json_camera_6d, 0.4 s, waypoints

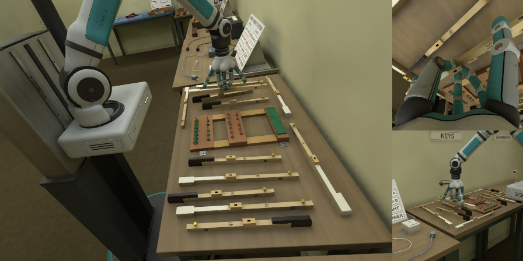R 135 -204 949, 17 78 61, -2 62 -79, 7, tips 0 -12 146, 93 -30 144, 6 10 146, -6 10 146, -95 -31 143. Base. Camera 537, -17 -77 -61
{"arm": {"position": [0.135, -0.204, 0.949], "rotation": [0.986, -0.121, -0.117, -0.018, 0.619, -0.786], "gripper": 0.007, "thumb": [0.000, -0.012, 0.146], "index": [0.093, -0.030, 0.144], "middle": [0.006, 0.010, 0.146], "ring": [-0.006, 0.010, 0.146], "little": [-0.095, -0.031, 0.143]}, "base": [0.000, 0.000, 0.000]}

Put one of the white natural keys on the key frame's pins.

{"arm": {"position": [0.129, -0.197, 0.898], "rotation": [0.985, -0.126, -0.116, -0.013, 0.621, -0.784], "gripper": 0.019, "thumb": [0.000, 0.018, 0.122], "index": [0.091, -0.029, 0.145], "middle": [-0.009, -0.015, 0.125], "ring": [0.009, -0.014, 0.126], "little": [-0.091, -0.030, 0.144]}, "base": [0.000, 0.000, 0.000]}
